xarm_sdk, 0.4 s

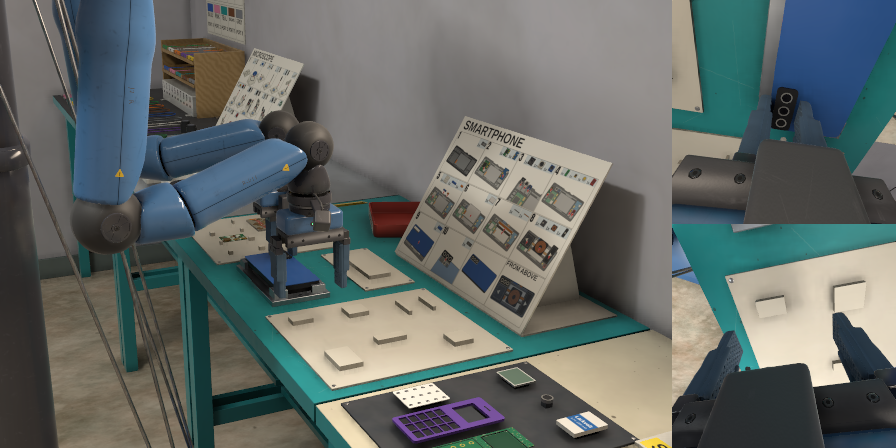R 328 -196 68, 0 0 -100, 100 0 0, 94. L 376 52 39, 0 0 -100, -100 0 0, 26. Base. Camera -170 -1396 585, 39 87 -31, 91 -41 0
right.set_servo_cartesian([328.4, -195.6, 67.7, 179.8, 0.2, 90.1])
right.set_gripper_position(850)
left.set_servo_cartesian([375.8, 52.2, 38.7, -179.7, -0.2, -90.1])
left.set_gripper_position(237)
base.move(0.0, 0.0, 0.0)

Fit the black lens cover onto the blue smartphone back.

right.set_servo_cartesian([328.3, -195.5, 67.7, 179.8, 0.2, 90.1])
left.set_servo_cartesian([375.9, 52.2, 43.4, -179.7, -0.2, -90.1])
base.move(0.2, 0.1, 0.0)
